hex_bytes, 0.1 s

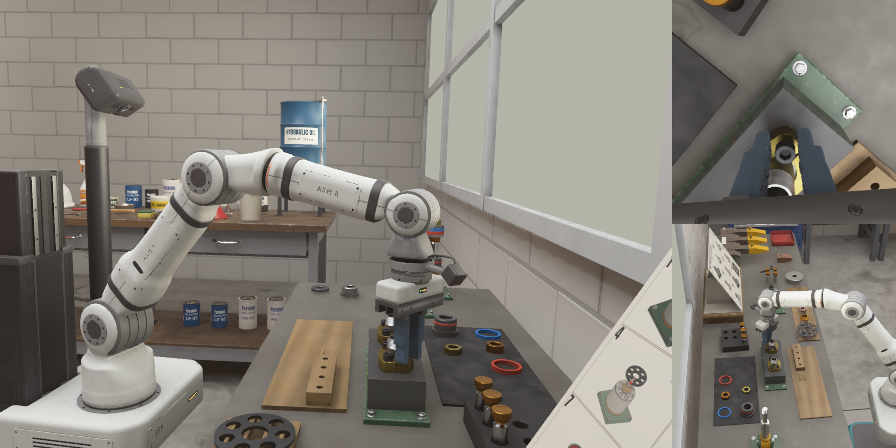R 121 304 788, 1 100 0, -74 1 -67, 21. Base. Camera 397, 0 13 99, 100 -2 0

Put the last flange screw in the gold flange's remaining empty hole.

8047F380A7F98005A4BA4800800800
